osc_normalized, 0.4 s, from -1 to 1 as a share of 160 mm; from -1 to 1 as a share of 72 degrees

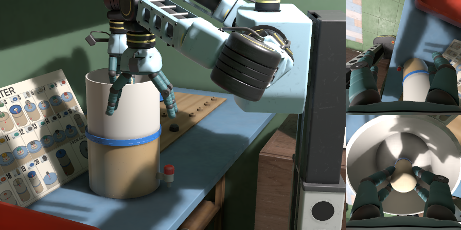R 412 40 283, 0 -1 -100, 1 -100 1, 31, tips 19 -23 130, 19 24 131, -19 24 131, -19 -23 130. L 330 285 296, 0 0 -100, 100 -5 0, 112, tips 18 66 131, 19 -66 131, -19 -66 131, -19 66 131. Base. Camera 182 1366 640, 7 -95 -31, -100 -8 1

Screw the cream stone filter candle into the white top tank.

[0.002, 0.001, -0.002, 0.003, -0.007, -0.633, 0.71, 0.000, 0.000, 0.000, 0.000, 0.000, 0.000, 0.000, 0.000, 0.000, 0.000, 0.000, 0.000, 0.000, 0.000, 0.000, 0.000, 0.000, 0.000, -1.00, 0.000, 0.000, 0.000, 0.000, 0.000, 0.000, 0.000, 0.000, 0.000, 0.000, 0.000, 0.000, 0.000, 0.000, 0.000]
